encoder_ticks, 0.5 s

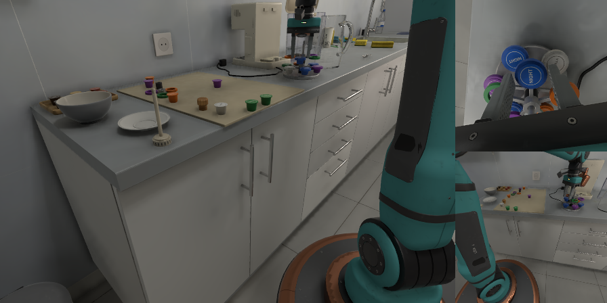R joints 45 5 96 0 79 20, 521 -461 940, 0 0 -100, 91 42 0, 45. Camera 109 511 1085, 55 -69 -47, -79 -61 -3
2561,2110,3136,2049,2945,2273,45

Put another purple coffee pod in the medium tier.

2538,2102,3123,2049,2965,2296,45
